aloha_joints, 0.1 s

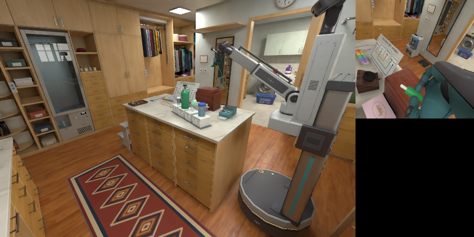R joints -15 123 208 -28 -90 69, 743 113 1376, 31 22 -93, 58 -82 0, 0, tips 18 37 104, 19 59 103, 7 33 70, -8 29 64, -17 31 56. Torso joints 681. Base. Camera -227 1358 1475, 72 -58 -39, -64 -77 -3
[-0.265, 2.147, 0.208, -0.480, -1.564, 1.207, 0.00, 0.018, 0.037, 0.104, 0.019, 0.059, 0.103, 0.007, 0.033, 0.070, -0.008, 0.029, 0.064, -0.017, 0.031, 0.056, 0.681, 0.000, 0.000, 0.000]

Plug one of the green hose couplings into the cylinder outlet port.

[-0.345, 2.135, 0.231, -0.525, -1.584, 1.284, 0.00, 0.022, 0.060, 0.085, 0.025, 0.037, 0.085, 0.007, 0.033, 0.070, -0.008, 0.029, 0.063, -0.017, 0.031, 0.057, 0.681, 0.000, 0.000, 0.000]
